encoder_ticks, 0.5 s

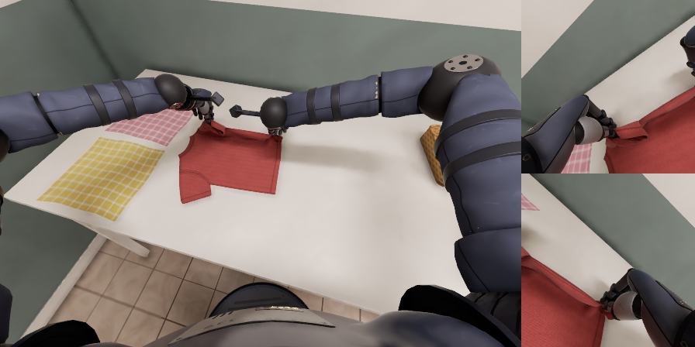R joints 94 21 -116 91 -135 67 -78, 636 -89 61, 12 -3 -99, 96 -24 13, 0, tips 13 45 124, 21 50 126, 4 48 125, -13 47 122, -28 48 109. L joints 90 33 -103 87 52 -47 59, 675 116 101, 13 -3 -99, -96 23 -13, 0, tips 14 -42 126, 22 -53 126, 4 -51 125, -13 -47 121, -27 -49 109. Torso joints 656. Base. Head -5 55. Camera 122 -6 556, 57 -5 -82, -9 -100 0
3116,2292,732,3084,512,2813,1164,0,13,45,124,21,50,126,4,48,125,-13,47,122,-28,48,109,3069,2429,879,3036,2645,1514,2718,0,14,-42,126,22,-53,126,4,-51,125,-13,-47,121,-27,-49,109,656,0,0,2048,1992,2674

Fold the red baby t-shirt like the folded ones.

3097,2283,697,3164,382,2885,1288,0,19,76,107,19,30,116,5,41,121,-13,47,122,-28,49,109,2994,2517,898,3192,2406,1499,2880,0,20,-82,106,19,-30,116,5,-41,120,-13,-47,121,-27,-49,109,657,0,0,2048,1991,2673
